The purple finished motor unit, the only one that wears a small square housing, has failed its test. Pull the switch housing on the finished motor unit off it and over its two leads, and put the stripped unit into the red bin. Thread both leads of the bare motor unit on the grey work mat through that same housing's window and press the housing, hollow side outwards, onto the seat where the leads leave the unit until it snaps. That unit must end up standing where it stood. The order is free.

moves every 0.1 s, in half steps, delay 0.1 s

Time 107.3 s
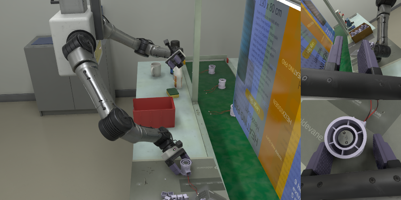C528 R530737524557564448432500426072e460658500 L524640610483488402424565505029e483656720

R500498500
R492486507
R480470519
R469456527e497482483
R465446530
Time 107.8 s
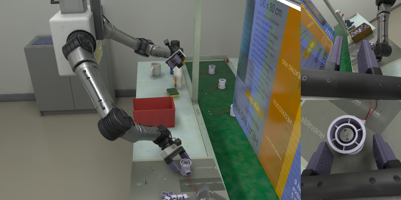C528 R528734526557564448432500426072e459657498 L524640610483488402424565505029e483656720

R464436532
R463430535
R462424537
R462422537
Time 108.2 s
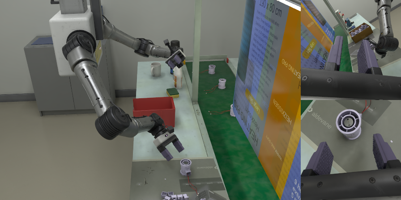C528 R520721533557564448432500426072e458653494 L524640610483488402424565505029e483656720

R472442526
R488476512
R499496502
hold
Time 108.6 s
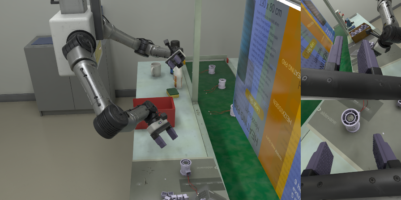C528 R514709538557564448432500426072e457650492 L524640610483488402424565505029e483656720

hold
hold
hold
hold
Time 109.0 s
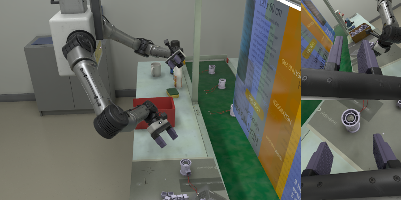C528 R514709538557564448432500426072e457650492 L524640610483488402424565505029e483656720

hold
hold
hold
hold
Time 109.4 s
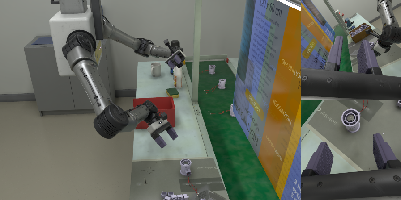C528 R514709538557564448432500426072e457650492 L524640610483488402424565505029e483656720

done
